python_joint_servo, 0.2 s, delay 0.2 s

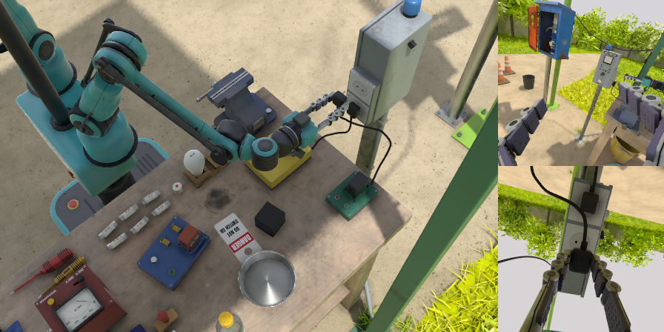R joints 65 31 131 82 65 -87, 511 -658 217, 99 0 -13, 0 100 -1, 34. L joints 22 -4 114 83 79 117, 517 104 350, 55 -83 -12, -72 -54 43, 116. Torso joints 94. Camera -165 -1183 1389, 28 40 -87, 75 -66 -6
right.servo_j([1.130, 0.540, 2.278, 1.431, 1.137, -1.518])
right.gripper.move(0.034)
left.servo_j([0.383, -0.076, 1.985, 1.450, 1.371, 2.044])
left.gripper.move(0.116)
torso.move(0.094)

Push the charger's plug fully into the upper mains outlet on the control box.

right.servo_j([1.071, 0.618, 2.299, 1.440, 1.077, -1.517])
right.gripper.move(0.020)
